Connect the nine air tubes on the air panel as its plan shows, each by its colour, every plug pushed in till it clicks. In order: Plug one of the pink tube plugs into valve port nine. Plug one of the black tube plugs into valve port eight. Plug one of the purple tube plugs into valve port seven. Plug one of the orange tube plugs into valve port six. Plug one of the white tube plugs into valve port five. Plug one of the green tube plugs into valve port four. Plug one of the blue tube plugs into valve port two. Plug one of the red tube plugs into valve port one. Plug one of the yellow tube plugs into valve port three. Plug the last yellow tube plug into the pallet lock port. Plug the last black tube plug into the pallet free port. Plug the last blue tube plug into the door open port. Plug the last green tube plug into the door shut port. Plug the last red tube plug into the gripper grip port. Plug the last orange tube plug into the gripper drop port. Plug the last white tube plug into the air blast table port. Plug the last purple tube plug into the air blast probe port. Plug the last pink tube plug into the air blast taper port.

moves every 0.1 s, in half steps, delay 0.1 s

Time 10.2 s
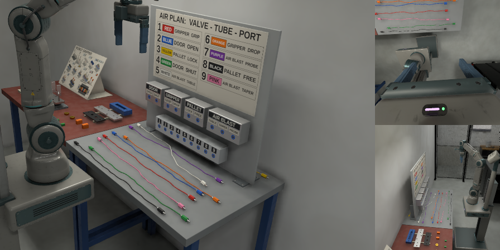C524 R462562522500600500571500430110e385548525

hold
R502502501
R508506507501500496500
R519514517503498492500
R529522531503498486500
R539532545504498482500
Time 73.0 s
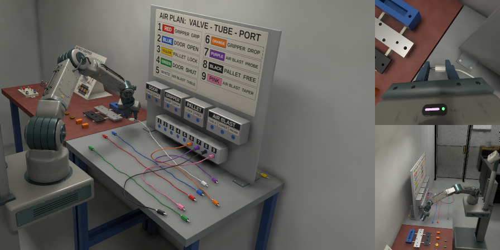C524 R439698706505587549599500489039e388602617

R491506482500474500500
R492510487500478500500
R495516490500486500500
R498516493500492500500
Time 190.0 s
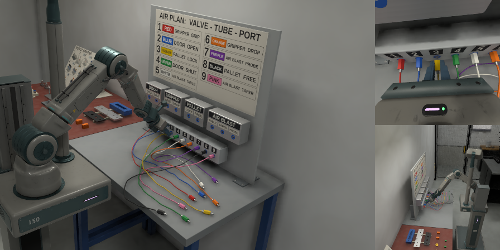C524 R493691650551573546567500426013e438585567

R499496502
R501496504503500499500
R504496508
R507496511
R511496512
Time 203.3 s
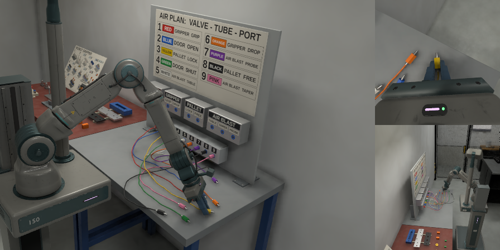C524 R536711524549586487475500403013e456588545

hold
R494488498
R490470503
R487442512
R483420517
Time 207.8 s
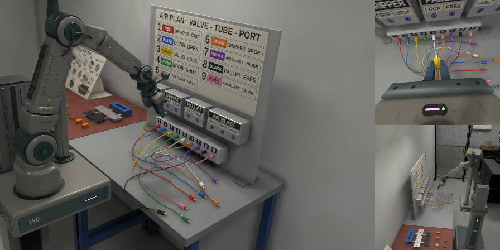C524 R485649606537587534567500426013e409553532

R513506511
R527512524
R546522544
R557528556
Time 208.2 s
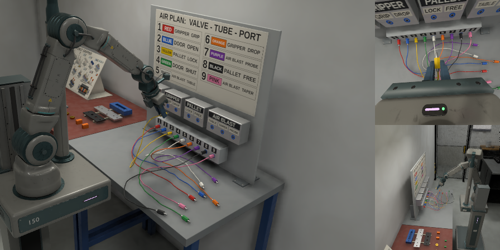C524 R488650608537587534567500426013e411554535

R562532560
R562532558
R555526549501500498500
R545518541
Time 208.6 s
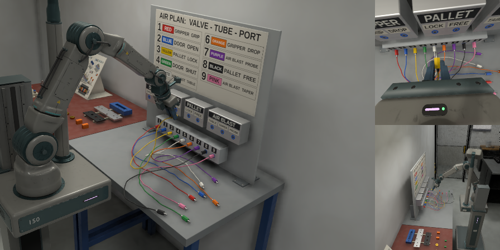C524 R500656619536587534567500426013e423562545

R532508530
R521502520
R509500510
R503500503
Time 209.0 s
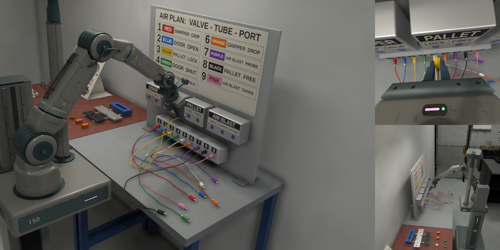C524 R507659625537587534567500426013e429568551

hold
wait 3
R499500502
hold
R501500503
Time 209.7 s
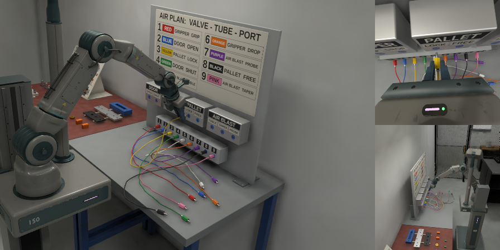C524 R508659626537586534567500426013e429568551

R501498503
R503498503
R503500503
R505500504
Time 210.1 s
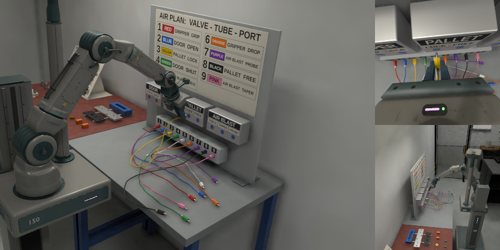C524 R508659627537587534567500426013e429569551

hold
hold
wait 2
R501500503
R504500506
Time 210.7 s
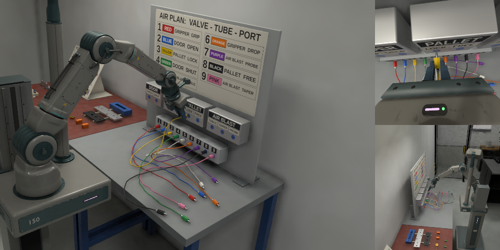C524 R509659627537586534567500426013e430569552

R508500507
R508500507
R506498506
R509498510500500500500
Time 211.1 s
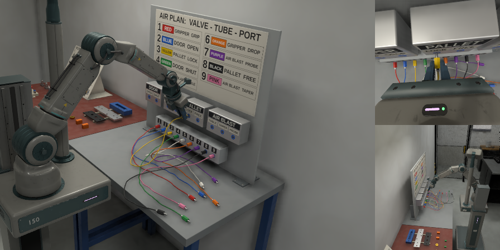C524 R510659628537587533567500426013e431570553

R512498513
R516498514
R519500517
R522500521
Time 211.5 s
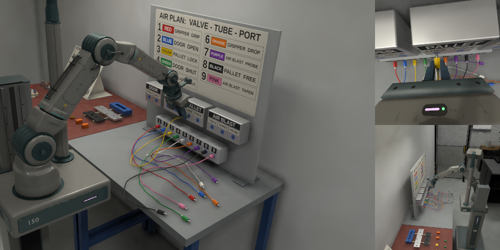C524 R510659628535588532567500426013e432571553

R505504504500500500500
R505502504503500497500
R505502504503500497500
hold
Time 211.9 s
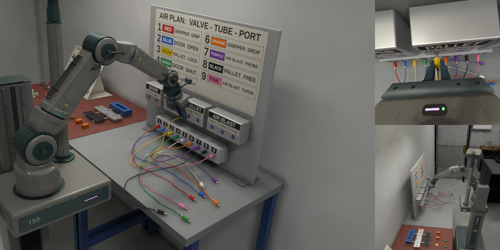C524 R510660628536587533567500426013e431571553

hold
hold
R501496503
R502494505503500497500
R504494506
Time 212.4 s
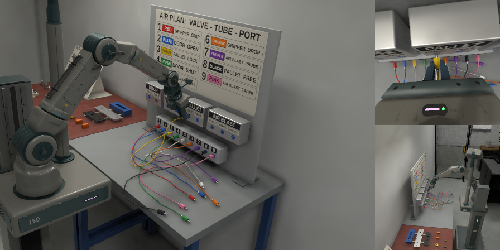C524 R510660629536588532567500426013e432571553

R507494509
R509494510
R511494512
R507494509
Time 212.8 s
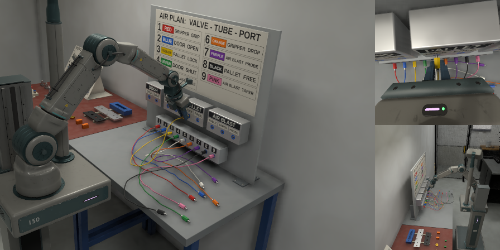C524 R511660630536587533567500426013e432572554

R511494512
R512494513
R512494513
hold
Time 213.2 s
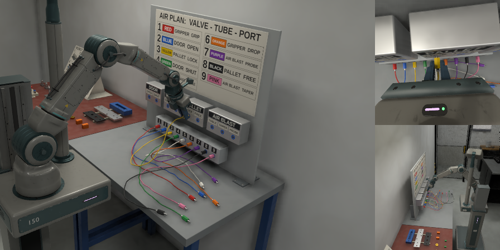C524 R512660630536588532567500426013e433573555

hold
R501494503
R496494499
hold
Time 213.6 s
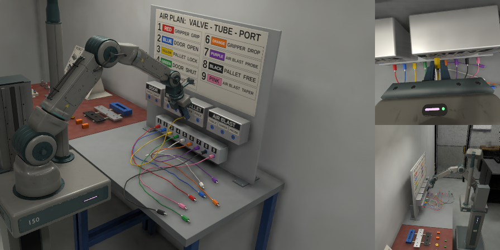C524 R512660631536587533567500426013e433573555

hold
R498498499500500500500
hold
hold
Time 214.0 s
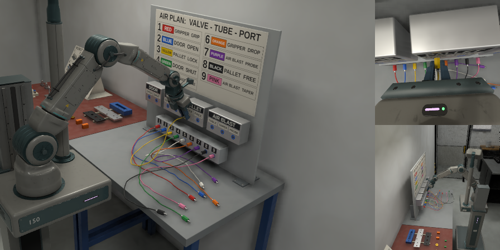C524 R512660631537587533567500426013e433572554

hold
R498498499500500500513
hold
hold
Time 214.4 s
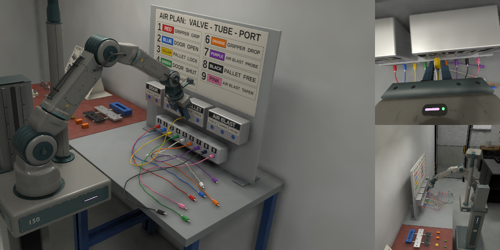C524 R512660631537587533567500426026e433572554

hold
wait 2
R491484490
R480470478
R468454459501502498500
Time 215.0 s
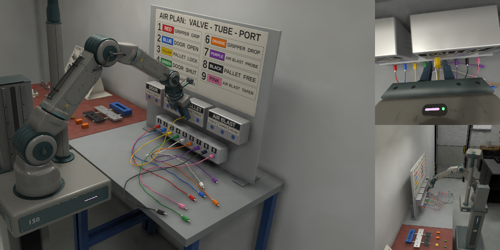C524 R512659630537587533567500426026e432572554

R462454438500506500500
R466466416500514500500
R472484397500522500500
R480502387500530500500
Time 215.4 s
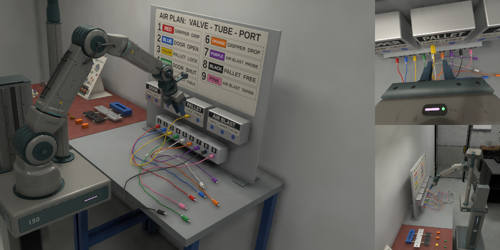C524 R505651619539587532564500423026e423562545

R485510385500534500500
R489516386500536500500
R490518384500536500500
R488518383500536500500
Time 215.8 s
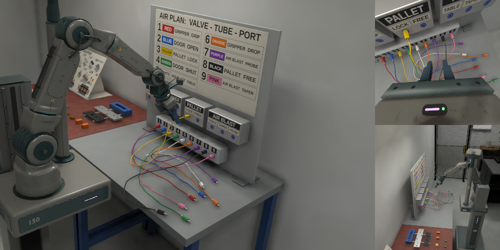C524 R501652596545586523545500411026e414556537

R488518383500536500500
R488516383499536502500
R487518385499536502500
R487522385500536500500
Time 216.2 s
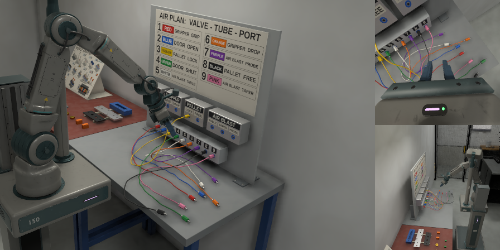C524 R499655573549586511522501402026e407552531

R486528387500536500500
R489536390500536500500
R490548395500536500500e502504520
R489562403500534500500e513514547
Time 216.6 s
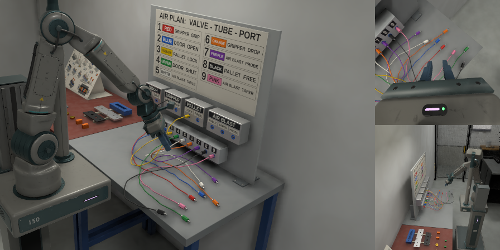C524 R496661550551586499497501400026e404551528

R488572413500534500500e527524569
R491584423498536499500e544536587
R493592434498536499500
R494594449500528500500
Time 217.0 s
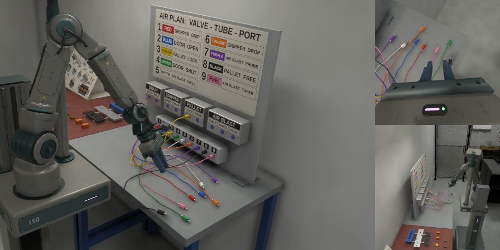C524 R494675532549586487473501404026e409555540

R495592460500522500500
R496580469500512500500
R497568478500506500500
R498548487
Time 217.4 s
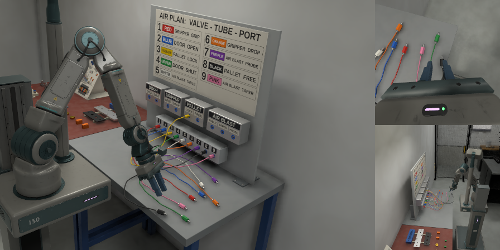C524 R493694523546586479458501409026e423569557

R498532489
R499516496
hold
R500500500
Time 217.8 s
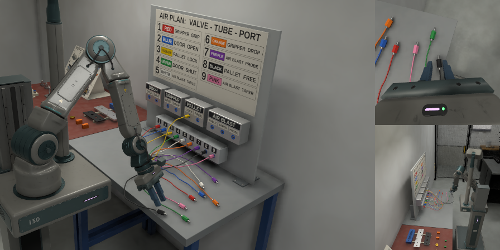C524 R493701520546586479457501410026e429575562

hold
hold
R499510497
R499520496499502502500
R499532496
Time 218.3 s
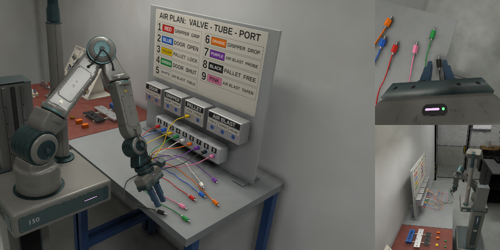C524 R492703520546586479457501410026e430576562

R499534497497500501500
R498532499
R500522500
R501514498
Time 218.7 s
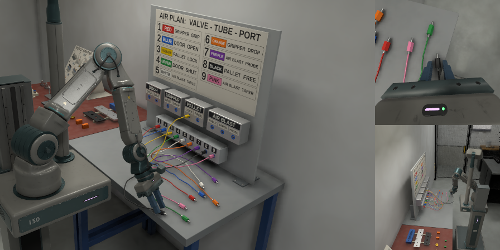C524 R492709520545586478457500410026e434582567

R500508500
R499506502
R500506500
hold
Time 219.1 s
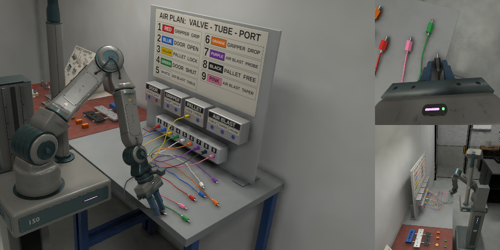C524 R492711520545586478457500410026e435585568

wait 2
R503500499
R506496496
R510496495
R511498493
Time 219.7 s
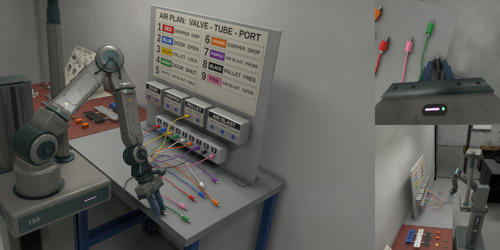C524 R493710519545586478457500410026e435584567

R508504496
R503506499
hold
R498504499
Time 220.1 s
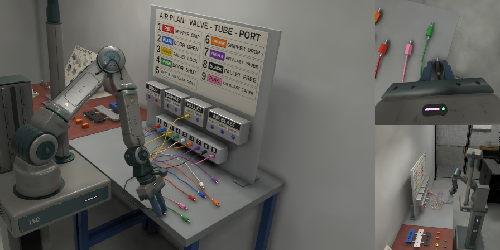C524 R494711519545586478457500410026e437585567

hold
hold
R498502499500500500474
hold
hold
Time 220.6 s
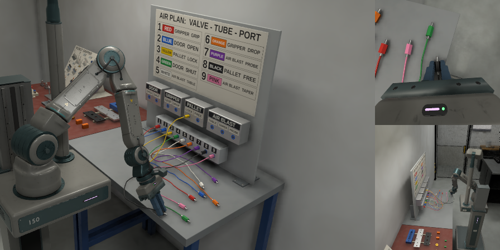C524 R494711519546586478457500410015e437585567

hold
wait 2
Re497506509
Re493514521
Re489522530
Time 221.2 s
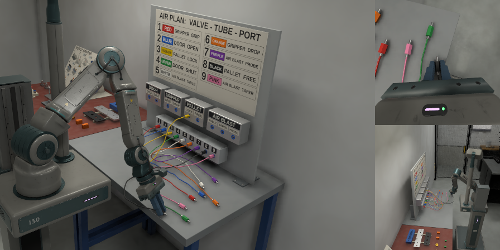C524 R494711519546586478457500410015e436585567

R497494503e484510522
R494478506e478484503
R490454509e466450477
R487430514502502501500e448422454
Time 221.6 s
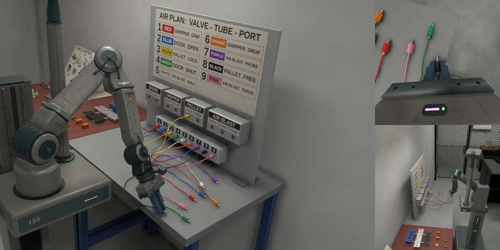C524 R494708520546586478457500410015e433586571

R483412519
R478400520499500502500
R478398520
R480402521
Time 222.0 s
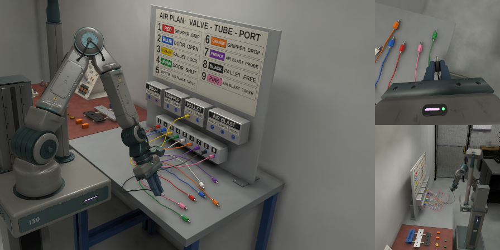C524 R490690523545587478456500410015e420568558

R483414519
R486428516e445452409
R490444511e462468425
R494460506
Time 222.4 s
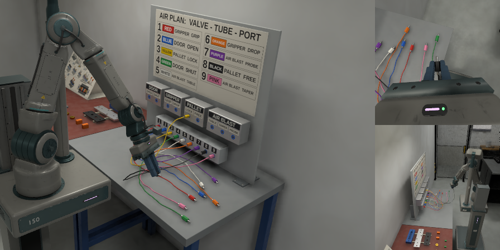C524 R487673527545587478456500410015e406554538

R494478504
hold
R500498500
hold
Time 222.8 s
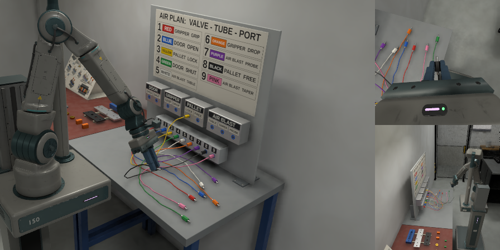C524 R486669528545587478456500410015e402551531

R500500500
hold
R502500505500498500500
R507498517500490500500
R513494534500480500500
R520492552500472500500
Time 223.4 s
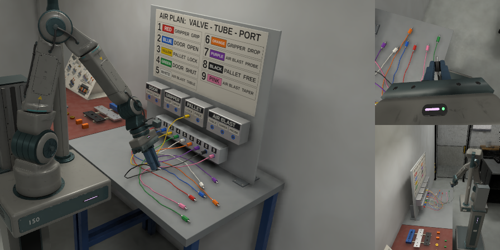C524 R486669529545587479458499409015e402551531

R526488566500464500500
R525488579502460501500
R525484587502456501500
R520482588500454500500
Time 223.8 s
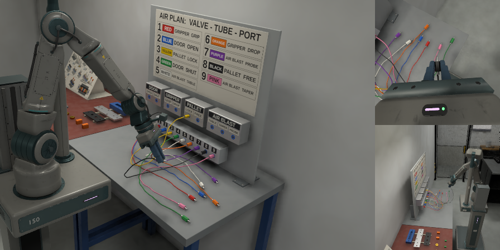C524 R491667542549587490481499402015e404552531

R518480589501452498500
R513478589503454499500
R511476591502454501500e514502496
R508474587500456500500
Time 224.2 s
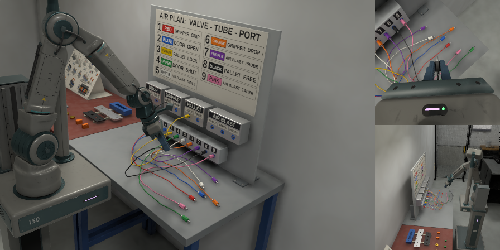C524 R495663560550587506513500401015e407552529

R503472588500456500500
R501470581500458500500
R500468578500460500500
R498466573500462500500
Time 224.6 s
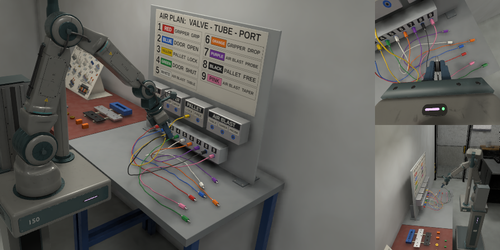C524 R496657577545587520541500409015e410552529

R496466566502464501500
R495470556502470501500
R496476543501478498500
R496484530500486500500
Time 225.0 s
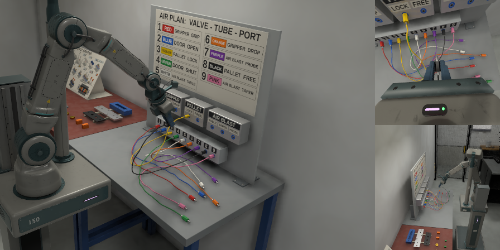C524 R496651591539587531562500422015e413553527

R497492514500492500500
hold
hold
hold
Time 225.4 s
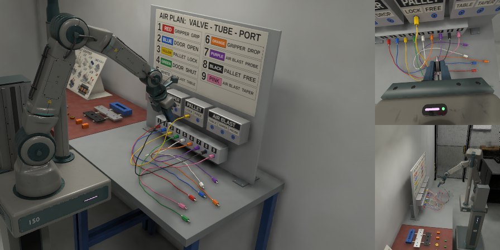C524 R496649595537587534568500426015e414553527

R511504510
R526510524
R546522544
R559528555
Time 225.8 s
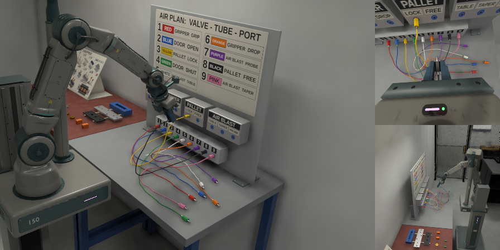C524 R498650597537587534568500426015e416554529

R564534558
R561532557e553542554
R552526550
R542516542
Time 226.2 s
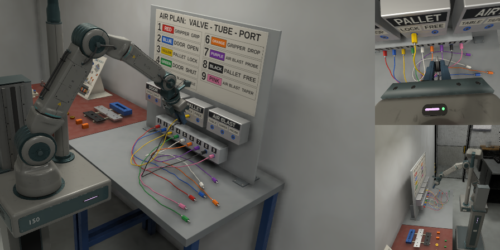C524 R510656608536587533567500426015e428562539

R532508528
R521504520
R511500510
hold
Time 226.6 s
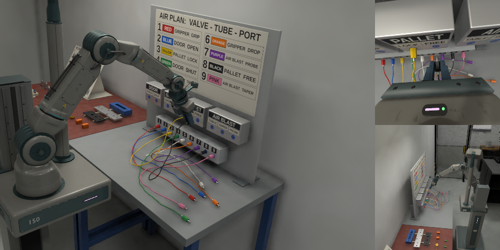C524 R517659614537587534567500426015e434568545

hold
hold
hold
hold
R503500503
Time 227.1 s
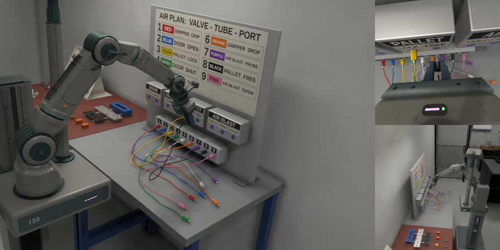C524 R518659615537587534567500426015e434568545

R506500506
R507500509
R507498509
R507500509
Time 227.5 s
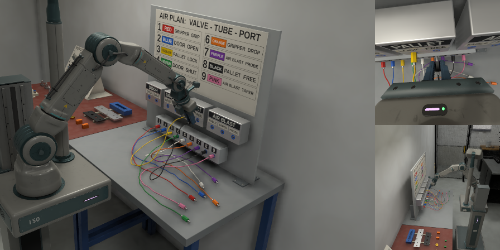C524 R519659616537587534567500426015e435569546

R510500508
R510500508
R510498508
R507500509
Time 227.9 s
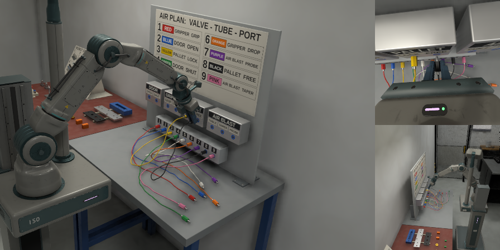C524 R521659618537587534567500426015e436571547

R507500509
R508500507
R509500510
R511500510
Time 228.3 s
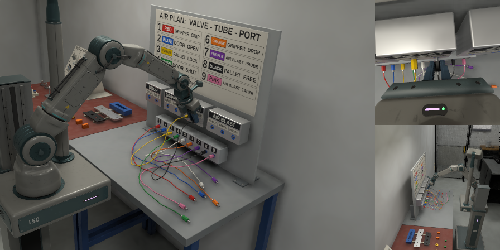C524 R522659619537587533567500426015e438572548

R512500513
R511500512
R514500513
R517500517
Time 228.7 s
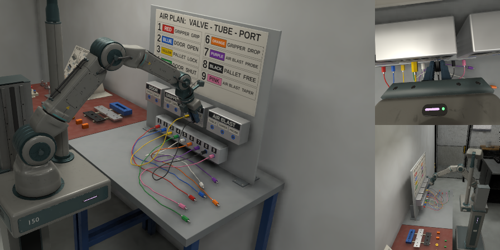C524 R523658620536587533567500426015e439573549

R517502517
R517502517
hold
R504504506501500498500
hold
